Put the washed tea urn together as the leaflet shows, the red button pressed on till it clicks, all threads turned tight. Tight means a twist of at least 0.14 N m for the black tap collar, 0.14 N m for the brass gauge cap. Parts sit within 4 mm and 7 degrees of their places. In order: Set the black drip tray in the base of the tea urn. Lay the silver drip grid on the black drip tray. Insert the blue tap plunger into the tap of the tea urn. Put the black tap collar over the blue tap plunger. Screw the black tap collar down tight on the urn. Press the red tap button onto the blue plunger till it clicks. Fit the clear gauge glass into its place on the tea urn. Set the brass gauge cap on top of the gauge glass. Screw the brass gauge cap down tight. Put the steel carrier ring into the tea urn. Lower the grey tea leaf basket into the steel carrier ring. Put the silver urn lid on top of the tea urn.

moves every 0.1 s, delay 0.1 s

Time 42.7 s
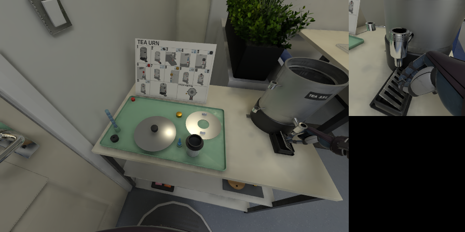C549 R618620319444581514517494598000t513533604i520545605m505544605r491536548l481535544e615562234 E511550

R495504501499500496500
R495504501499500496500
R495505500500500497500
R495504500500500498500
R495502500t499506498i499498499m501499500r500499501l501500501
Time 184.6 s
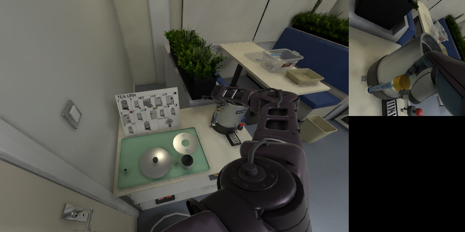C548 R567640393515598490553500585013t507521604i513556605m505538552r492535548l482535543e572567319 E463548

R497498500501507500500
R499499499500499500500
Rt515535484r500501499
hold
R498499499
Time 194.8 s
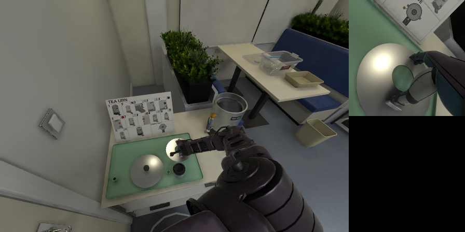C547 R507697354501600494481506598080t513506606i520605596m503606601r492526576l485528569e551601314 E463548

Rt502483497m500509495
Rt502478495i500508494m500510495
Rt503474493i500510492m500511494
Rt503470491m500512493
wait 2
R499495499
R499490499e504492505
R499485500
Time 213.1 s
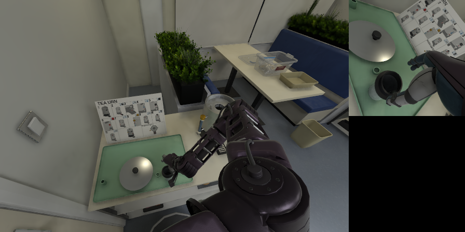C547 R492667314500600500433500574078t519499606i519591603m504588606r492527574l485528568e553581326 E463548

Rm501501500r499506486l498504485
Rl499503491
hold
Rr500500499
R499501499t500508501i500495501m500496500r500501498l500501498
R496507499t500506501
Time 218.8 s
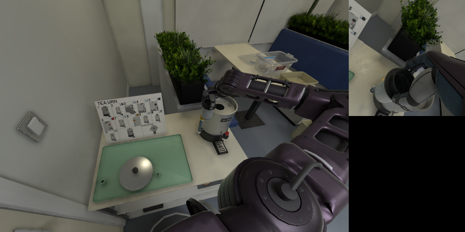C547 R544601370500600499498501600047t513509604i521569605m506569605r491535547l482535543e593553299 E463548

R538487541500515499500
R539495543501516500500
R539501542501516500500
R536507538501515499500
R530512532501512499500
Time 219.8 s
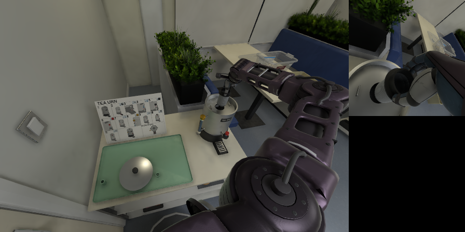C547 R568611396499600499531501595047t513509604i521569605m506569605r491535547l482535543e584554310 E463548

R499504499
hold
Rt502516498i498492499m499492499r500501500
hold
hold
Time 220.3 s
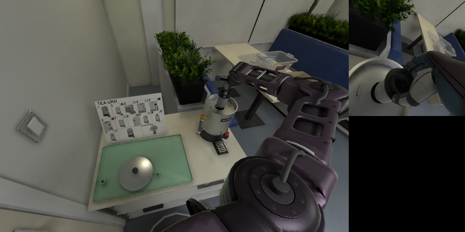C547 R568612396500600500531501595047t514509604i519569605m505569605r491536547l482535543e584554310 E463548

hold
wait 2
R499500498
R498502498501500499500t500517498m501492499
R498504499
R499505499
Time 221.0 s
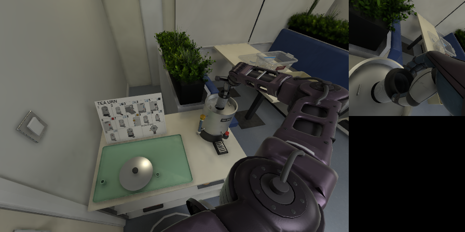C547 R568612395500600500531500595047t514509604i519569605m505569605r491536547l482535543e584554310 E463548

R499504499
R499503499
R499502499t499516498
R499503499
R499503499
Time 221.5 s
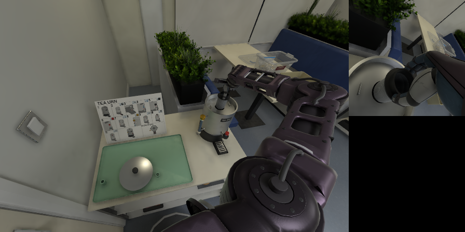C547 R568615395500600500531500595047t513509604i519569605m505569605r491536547l482535543e584554311 E463548

R499503499
R499502499
R499503499
R499503499
R499503499
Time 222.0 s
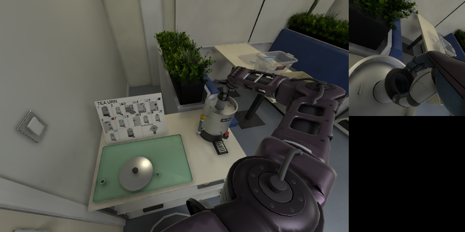C547 R568617396500600500531500595047t512509604i519569605m505569606r491536547l482535543e583554311 E463548

R499502499
R499502499
hold
R499500499
hold
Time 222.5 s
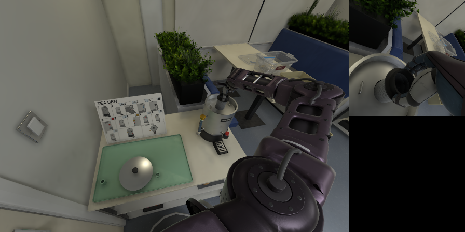C547 R568618396501600500531500595047t512509604i519569605m505569606r491536547l482535543e583555311 E463548

hold
R499506499
R499513499
R499520499
R499523499
R499524499
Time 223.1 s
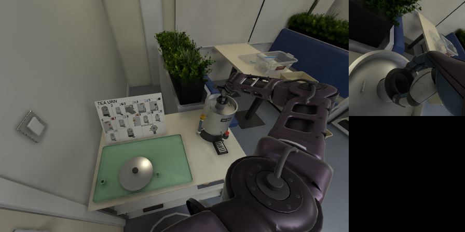C547 R568625396500600500531500595047t512509604i519569605m505569606r491536547l482535543e582556313 E463548

R499522499t502516498i500493499m499492498
R499519498
R500515498e494502507
R499511499
R499508500
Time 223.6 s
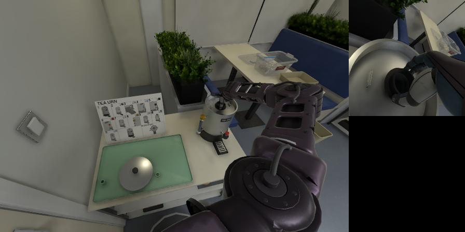C547 R568634396500600500530500595047t513509604i520569605m505569605r491536547l482535543e578558316 E463548

R499505499
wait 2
Rt500512499i500494500m500494499
Rt500504500i500498500m500498500
Rt500499500i500501500m500501500
Rt500497500i500503500m500503500
Rt500495500i500505500m500505500
Rt500491500i500508500m500510500r500498502l500499501
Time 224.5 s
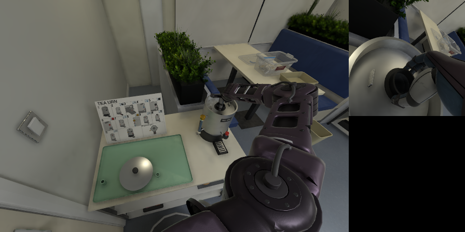C547 R568636396501600501531499595053t513506604i520572605m504571605r491536547l482535543e578558317 E463548

Rt499494500m501511500r500498503l500498505
Rr500499505l500499503
Rm501501500
Rm500498500r500500502l500500501
Rr500500502
hold
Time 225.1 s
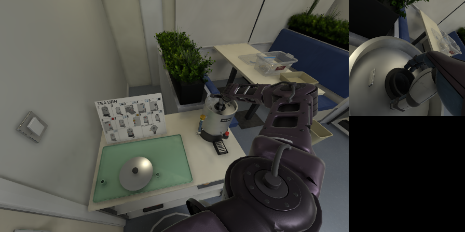C547 R568636396501600500531500595066t513500604i520578605m505580605r491534552l481533547e578558316 E463548

Rr500500502l501500501
Rl501500501
R499494499l501500501
R499484499r500500501l500500501
R497473497500499500500l500500501
R493465494l500500501
R481470487500497500500
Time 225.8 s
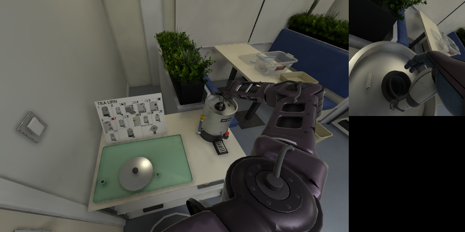C548 R568629395500600500530500595066t512500604i520578605m505579605r491534555l482533549e581556313 E463548

R465485477500494500500
R453498470500491500500
R449503468500490500500
R448505468500491500500
R448507468499491500500
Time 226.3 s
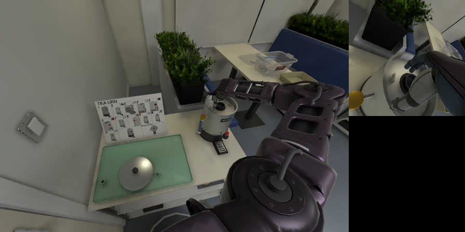C547 R549624384501600501518499598066t512500604i520578605m505579605r491534555l482533549e584555311 E463548

R449509468499491500500
R450511468499491501500
R450513469500491501500
R451515469500491500500e481505518
R452518469499491500500
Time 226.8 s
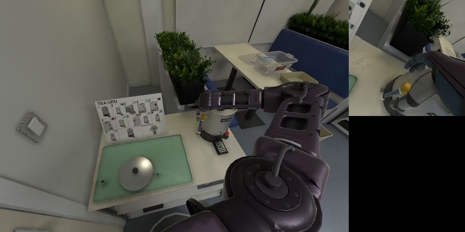C547 R524629368500600501503499600066t512500604i520578605m505579605r491534555l482533549e578558317 E463548

R452519470499491500500
R453522470499491500500
R452521470500491500500
R453521470500492500500
R452521469500492500500e460517517
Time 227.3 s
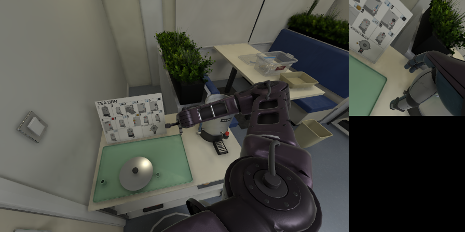C547 R504638355501600501489499599066t512500604i520578605m505579605r491534555l482533549e566563325 E463548

R452521469500491500500e457517515
R453521470500491500500
R453521470500491500500
R453521470499492500500
R453520470500491501500e454522500
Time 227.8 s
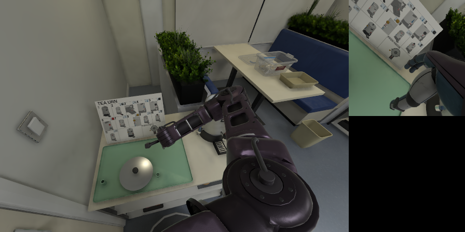C547 R478650339501600501474500596066t512500604i520578605m505579605r491534555l482533549e540575331 E463548

R453521469500491501500e453521497
R454521470500491500500e454521493
R454522470500492500500e455522489
R458524473500492500500e459522486
R465530476500494501500e465522483
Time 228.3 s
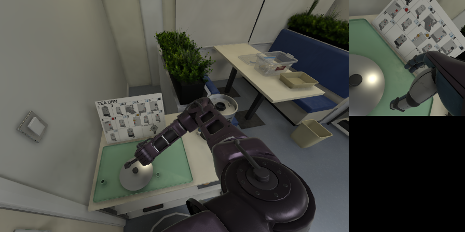C547 R455661325500600500460500592066t512500604i520578605m505579605r491534555l482533549e517586328 E463548

R475533483500495501500
R484534489
R493530494
R498524497
R500516499500500500500
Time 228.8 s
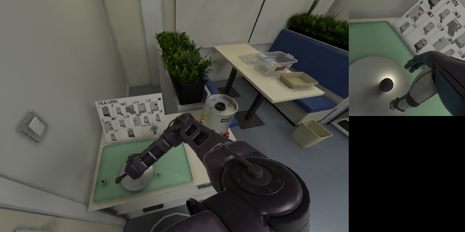C547 R446677319500600500455500589066t512500604i520578605m505579605r491534555l482533549e509596320 E463548

hold
hold
hold
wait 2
R496507500t500505500i500494500m500494500
R492515500
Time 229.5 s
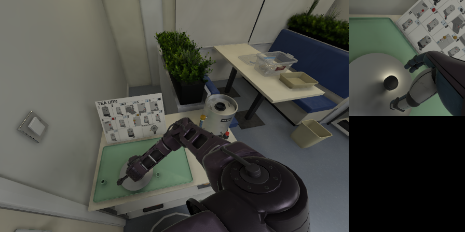C547 R446680319500600500455500589066t512500604i520578605m505579605r491534555l482533549e508597319 E463548

R491521499t500505500i500494500m500495500e487510488
R494521499t500505500i500496500m500495500e489510488
R497518499t500501500i500499500m500499500e493508490
R499513499t500506500i500496500m500497500r500500499
R500507499t500502500i500499500r500499500
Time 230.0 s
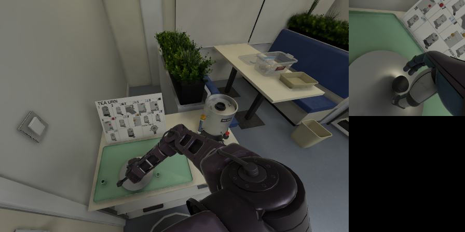C547 R443689319500600500455500589052t513506604i520571605m505572605r491534555l482533549e503602313 E463548

Rt500505500i500497500m500497500
Rt500499500i500501500m500499500r500500501
Rt500499500
Rt500499500m500501500
Rt500505500i500495500m500496500
hold
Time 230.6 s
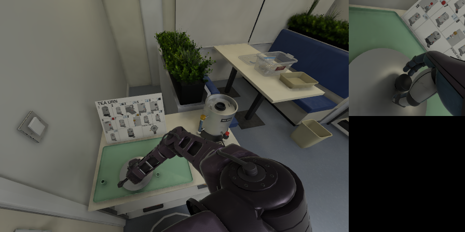C547 R443690320500600500455500589046t513510605i520569605m505569605r491534556l482533550e503602313 E463548

Rt500505500i500495500m500495500
Rt500504500i500495500m500496500
Rt500504500i500495500m500496500
Rt500504500i500495500m500496500
Rt500504500i500495500m500496500
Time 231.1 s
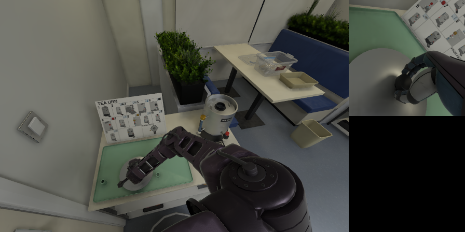C547 R443690320500600500455500589031t513517605i520560605m505561605r491534556l482533550e503602313 E463548

Rt500504500i500495500m500496500
Rt500502500i499500500m500496500
Rt500499500i500501500m500496500
Rt500508498i499495499m500498499r500500499
Rt501515496i499492498m500495498r500500497l500500498
R500497499t501514497l501500498
R500493499t501515496i499492498m500494498
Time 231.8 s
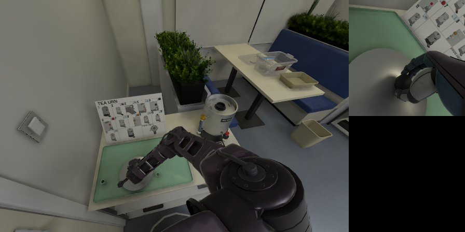C547 R443690320500600500455500589025t513520604i520558605m505558605r492534554l482533548e503602313 E463548

R500489499r500500498l501501498
R499486499t501516496i499491498m500493498r500500498
R499487499t502518495i499490498m500492497r500500498l500500498
R500491499t502520494i499489497m500491496r500500498l500500498
Rr500500498
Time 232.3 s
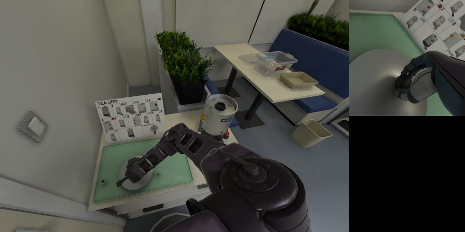C547 R443686319500600500455500589024t513520604i520557605m505558605r492534551l482534546e505600315 E463548

R500498499t502521494i498488497m500490497r500500498l500500498
Ri498489497r500501498l500501498
R499497499
R501489500
R505480502
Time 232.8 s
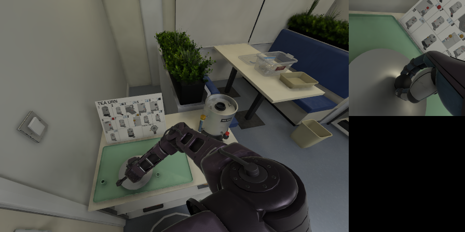C547 R443685320500600500455500589024t513520604i521557605m506557605r492534548l482535543e506599316 E463548

R515473508500502500500m499490496r500501499e516483518
R525469514500505500500e524479522
R534467520500507500500e533476523
R539466523500507500500e539476521
R542466524500507500500e543474519
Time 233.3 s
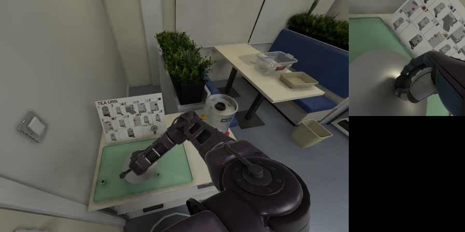C547 R454671326500600500461500592024t513520604i521557605m505557605r492535547l482535543e519589326 E463548

R542466524500507500500e543473515
R542466524500508500500e544472511
R541467524500508500500e544472507
R541466525500508500500e544472504
R542466525500507500500e546471500
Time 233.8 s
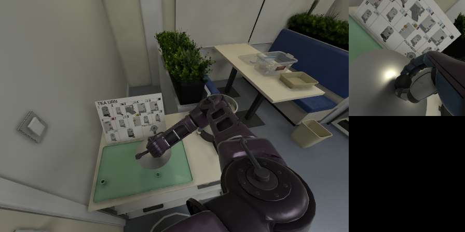C547 R475655338499600500473500596024t513520604i521557605m505557605r492535547l482535543e540576331 E463548

R542466525500507500500
R542466524500508500500
R541465524500508499500
R540466523500507499500
R541465524501507500500
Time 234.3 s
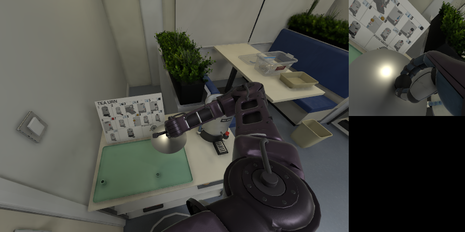C547 R495638351499600500485500599024t513520604i521557605m505557605r492535547l482535543e562563327 E463548

R541466524501508500500
R541465524500508500500
R541466524500508500500
R541467525500507500500
R543470526500508500500
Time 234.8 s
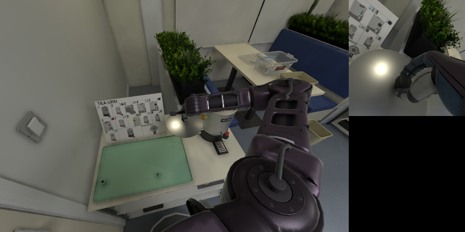C547 R516622363498600500498500600024t513520604i521557605m505557605r492535547l482535543e579556316 E463548

R545474527500508500500
R547479528501509500500
R548484529501509500500
R548489529501509500500
R549494529500509500500t503521494i498488497r499501499
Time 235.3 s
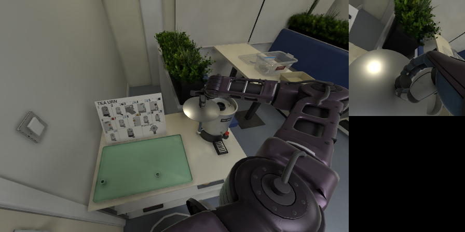C547 R539612378498600501513500599024t513520604i521557605m505557605r492535547l482535543e586553308 E463548

R548498529500509500500
R546500527501509499500
R542502525501508499500
R535504521501506500500
R528507517501505500500
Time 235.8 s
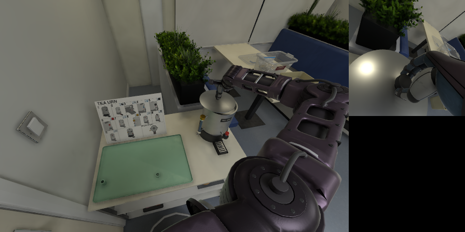C548 R562612391498600501527500596024t513520605i521557606m505557605r491536547l482535543e586554309 E463548

R516510510
R507513504500502499500
R501509500
hold
hold
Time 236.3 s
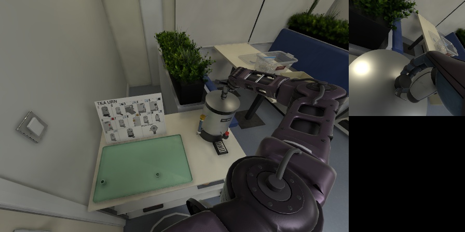C548 R568617396498600501531500595024t513520605i521557606m505557605r491536547l482535543e584554311 E463548

R499498498
hold
R499500498501500500500
R499502498502500500500
R499503498
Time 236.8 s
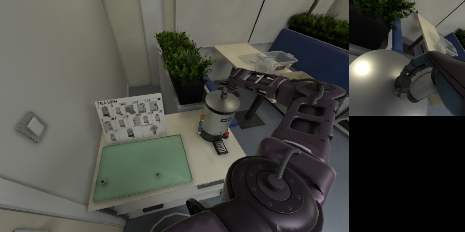C548 R568618395498600502531499595024t513520605i521557606m505557605r491536547l482535543e584554310 E463548

R499503499
R499503499
R499503498
R499502498
R499502498
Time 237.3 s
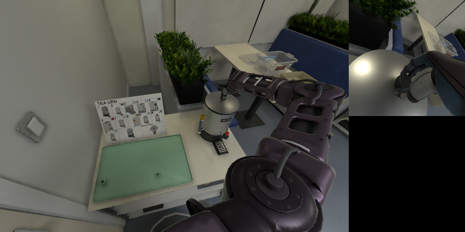C548 R568620395498600503531498595024t513520605i521557606m505557605r491536547l482535543e584555311 E463548

R499502499
R499502499
R499502499
R499501498
R499502498
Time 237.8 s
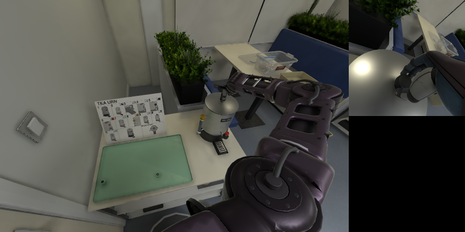C548 R568622395498600503531498595024t513520605i521557606m505557605r491536547l482535543e583555311 E463548

R499503498
R499503499
R499502499
hold
hold
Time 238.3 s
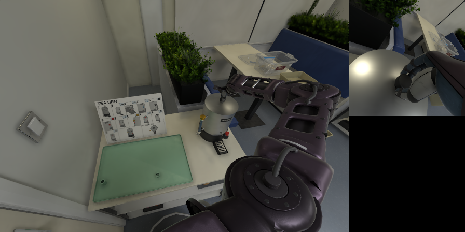C547 R568623396498600503531498595024t513520605i521557606m505557605r491536547l482535543e583555312 E463548

R499499499
hold
hold
R499499499
R499498499t501521494i497487496
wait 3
Rt502520494i499488496
R499500499t501510498i499494499m500496499
Rt500499500i500501500m500501500
Rt500498500i500503500m500503500
Rt500496500i500504500m500504500
Rt500490500i499511500m500511500r500499502l500499502
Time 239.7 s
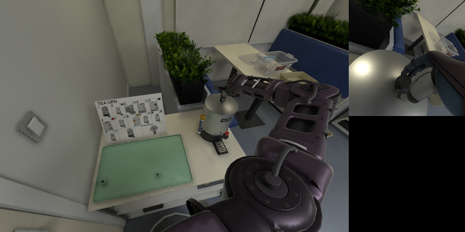C547 R568623396498600503531498595029t513518605i520559606m505559605r491536547l482535543e583555312 E463548

R499499499i500509500m500508500r500499503l500499503
Rt500495500r500498506l501498503
Rm501501500l501499504
Rr500500503l500500503
Rt500501500r500500502l500500503
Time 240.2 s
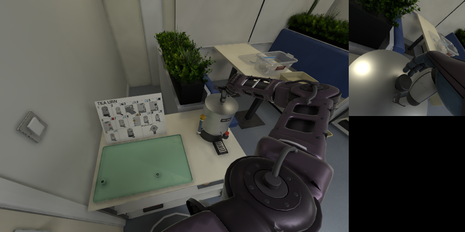C547 R568623396498600503531498595046t513509605i520569606m505568605r491534553l482533547e583555312 E463548

hold
Rr500500502
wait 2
R499490498t500493500i500507500m500508500
R499481497t500481499i500518499m500520500
R496476491t500481498m500520500
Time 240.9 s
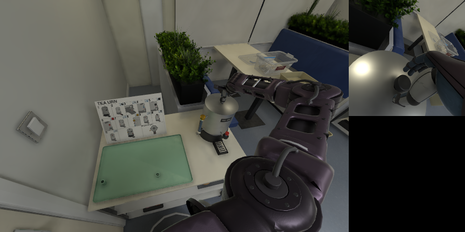C548 R568620395498600503531498595062t512502605i520577606m506577606r491534555l482533550e584555310 E463548

R493477482t500487498i500510499
R490484472i500505499
R487491465
R486497462
R485498461
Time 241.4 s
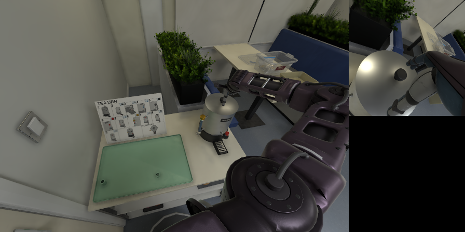C547 R564613382498600503531497595080t512489603i520589604m506590605r491534555l482533550e591552302 E463548

R485498461
R486498462
R487498465
R488498469e508501486
R490499475e505500489
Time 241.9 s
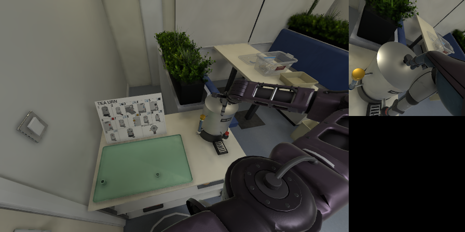C547 R558612365498600503531497595080t512489603i520589604m506590605r491534555l482533550e596550293 E463548

R492499482e504500492
R495500490
R497499496
hold
hold
hold
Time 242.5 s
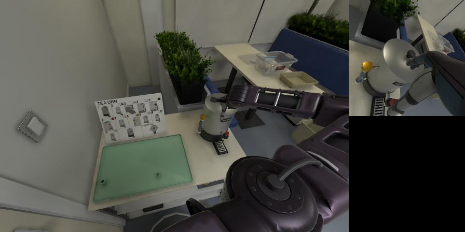C547 R556611360498600503531498595080t512489603i520589604m506590605r491534555l482533550e597550291 E463548

hold
R499500500
hold
hold
R498500500
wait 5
